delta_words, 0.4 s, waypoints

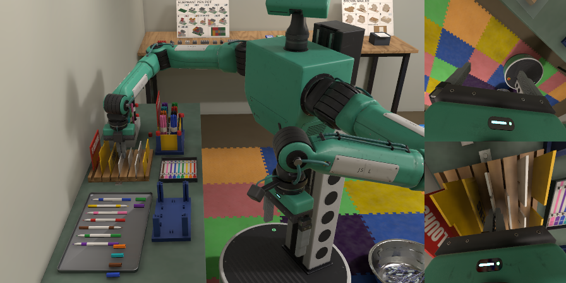R -342 793 1351, 0 100 0, 100 0 4, 3. L 156 600 690, 0 100 0, -44 0 90, 110. Base. Camera 850, 0 48 88, 100 0 0

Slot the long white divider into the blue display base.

R right 7 up 49 near 10 tipaway 0 close 3 L tipaway 0 B500500500
